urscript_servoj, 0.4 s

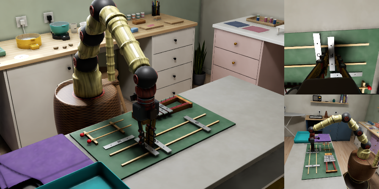R joints 10 38 0 82 0 60 -10, 712 -113 37, 0 0 -100, 0 -100 0, 21. Torso joints 26. Base. Camera 1610 -793 789, -72 54 -44, 60 80 -1
servoj([0.1664, 0.6606, -0.0030, 1.4275, 0.0043, 1.0555, -0.1662])
rq_move(214)
set_torso([0.026])
set_base([0.000, 0.000, 0.0000])

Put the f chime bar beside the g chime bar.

servoj([0.1651, 0.6534, -0.0067, 1.4265, 0.0044, 1.0671, -0.1649])
rq_move(230)
